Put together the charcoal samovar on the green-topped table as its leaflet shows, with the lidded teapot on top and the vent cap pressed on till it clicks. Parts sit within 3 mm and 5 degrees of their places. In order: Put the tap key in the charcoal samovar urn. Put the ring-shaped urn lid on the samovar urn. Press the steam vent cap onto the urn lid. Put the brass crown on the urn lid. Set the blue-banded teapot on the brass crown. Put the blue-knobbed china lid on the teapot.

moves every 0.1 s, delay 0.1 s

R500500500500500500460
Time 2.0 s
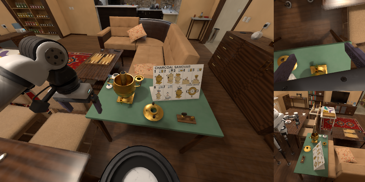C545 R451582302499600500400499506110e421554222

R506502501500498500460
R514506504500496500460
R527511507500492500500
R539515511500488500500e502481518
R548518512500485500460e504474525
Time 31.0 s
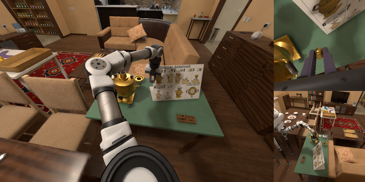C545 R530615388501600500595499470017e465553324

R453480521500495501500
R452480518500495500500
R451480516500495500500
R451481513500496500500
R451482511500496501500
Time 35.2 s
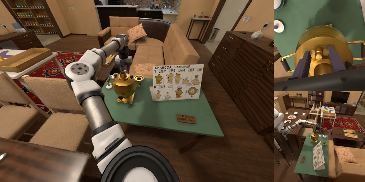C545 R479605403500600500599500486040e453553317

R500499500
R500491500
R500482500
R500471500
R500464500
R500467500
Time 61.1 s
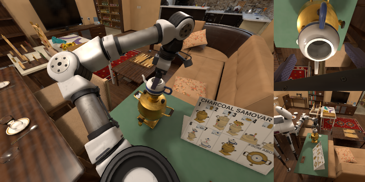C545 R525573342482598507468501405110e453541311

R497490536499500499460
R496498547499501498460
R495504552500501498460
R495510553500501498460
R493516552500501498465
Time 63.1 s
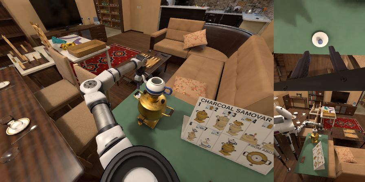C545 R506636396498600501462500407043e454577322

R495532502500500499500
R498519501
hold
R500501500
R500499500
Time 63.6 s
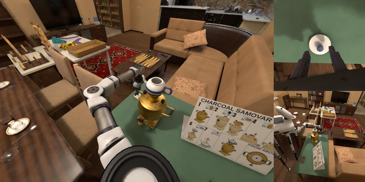C545 R504651397500600500462500407043e453585322

hold
R499505500
R498513500500501500500
R497520500
R499521500
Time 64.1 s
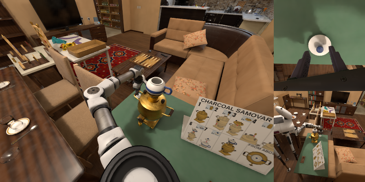C545 R503654397500600500462500408043e453586322

R500517500
R500508500
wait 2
R500500500500500500460
R500500500500500500460
R500500500500500500460
hold
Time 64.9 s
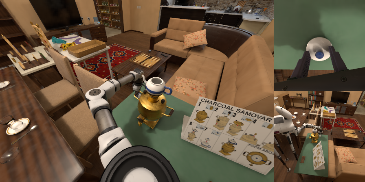C545 R503659397500600500462500408043e454589322

hold
R500500500500500500470
hold
hold
R500496500
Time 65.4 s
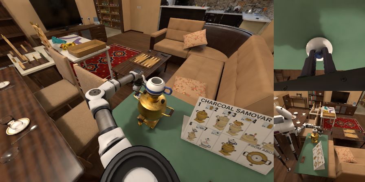C545 R503659397500600500462500408016e454589322

R500489500
R500483500
R500481500
R500485500
hold
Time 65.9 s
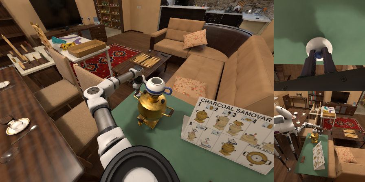C545 R503653397500600500462500408016e453586322

hold
hold
R500491500
R500479499500498500500
R502465496500497500500e497485499
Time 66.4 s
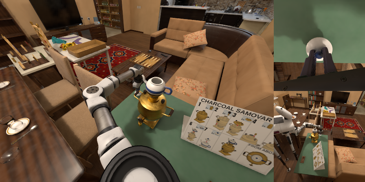C545 R503649396500600500462500408016e453585322

R503456492499496500500e495481496
R504450489499496500500e495478496
R505448487500496500500
R506449485500496500500
R506448484500495500500
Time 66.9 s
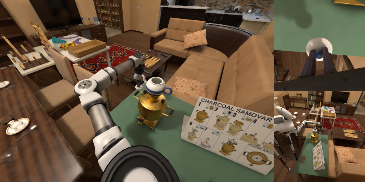C545 R505625391500600500468500405016e450574320

R507448484499495500500
R508448484499496500500
R507449483500496500500
R507449482500495500500
R507449482499495500500
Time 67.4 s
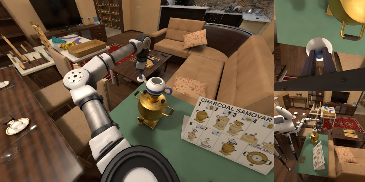C545 R509598382500600500476500403016e450560317

R508450481499496500500
R509452478500496500500
R510453475500495500500
R512456471500495500500
R514461466499495500500
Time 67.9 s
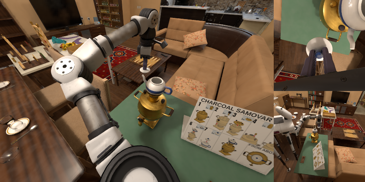C545 R514573370500600500485500401016e451546313

R516469460499495500500
R518478456500495500500
R518491454500495500500
R518502457499496500500
R513510469499497500500
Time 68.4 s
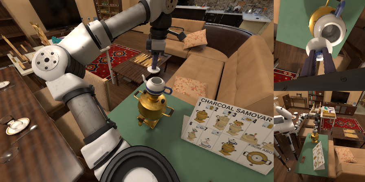C545 R523562348499600501493501400016e451536306

R507514483499498500500
R503511493
hold
hold
hold
R500505499500500499500
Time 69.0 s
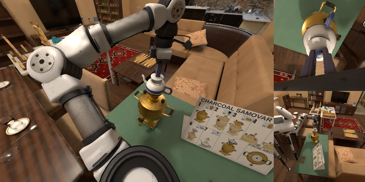C545 R526566342499600500496500400016e449536305

R500509498
R500509499501499499500
R500508500
R500508500
R500507500
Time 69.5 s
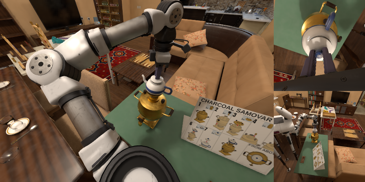C545 R526570341500600500497500400016e447538304

hold
R500501499
hold
hold
R500501500499500500526
hold
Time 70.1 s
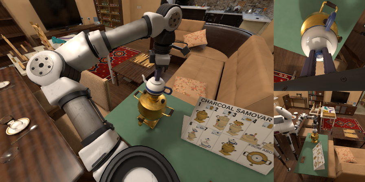C545 R526571341500600500497501400016e447539304

hold
hold
hold
hold
R500498500
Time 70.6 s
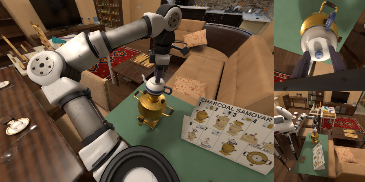C545 R526571341500600500497500400042e447539304

R500491500
R500482499501500500538
R499472494
R497468486500500500500
R495472473
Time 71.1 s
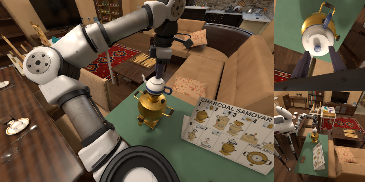C545 R526563339500600501497501400042e448536303

R492481464
R492489466
R494494474
R497498486
hold
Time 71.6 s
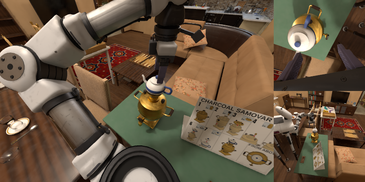C545 R523555324500600501497501400080e444532296

R500500500
hold
hold
hold
hold
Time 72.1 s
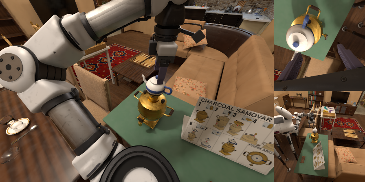C545 R523555324500600500497500400080e444532295

hold
hold
hold
hold
hold
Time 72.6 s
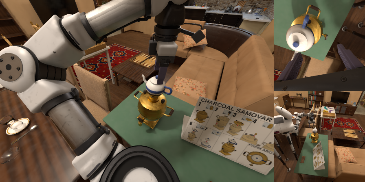C545 R523555324500600500497500400080e444532295

done
